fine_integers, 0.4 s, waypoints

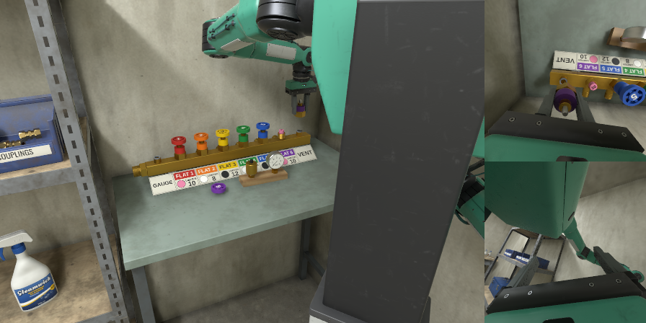R 158 25 332, -13 79 60, 90 -16 41, 110. L 635 418 190, 0 0 -100, -73 68 0, 38. Base. Camera -581 -16 609, 77 45 -45, 49 -87 -2
15811,2512,33155,-4595,-9812,-17830,11000,63469,41765,19033,-12509,28787,-38,3767,0,0,0

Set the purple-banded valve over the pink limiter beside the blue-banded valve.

15805,2481,33132,-4591,-9800,-17835,11000,58648,45861,17370,-18619,25293,-47,2852,-6,-9,-5
